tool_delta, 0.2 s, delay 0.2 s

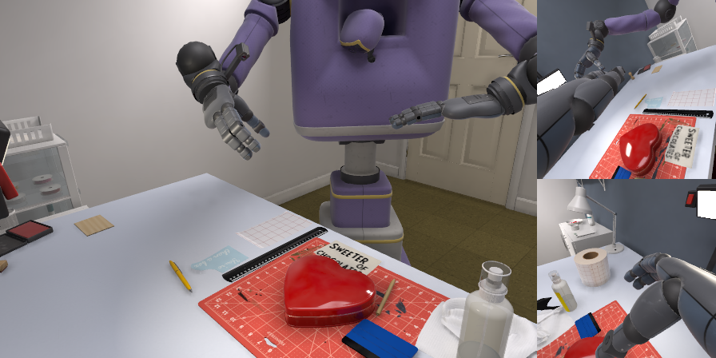R -28 161 599, 66 74 -14, -21 0 -98, 83, tips 17 -11 104, 26 92 107, 7 92 107. L 297 206 670, -33 92 19, 94 34 -2, 26, tips 51 -88 63, 26 -129 85, 7 -129 85. Camera 1231, -2 36 93, 100 5 0

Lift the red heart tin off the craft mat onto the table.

R474501528501500501500 L493513536500500500501t500500500i500500500m500500500
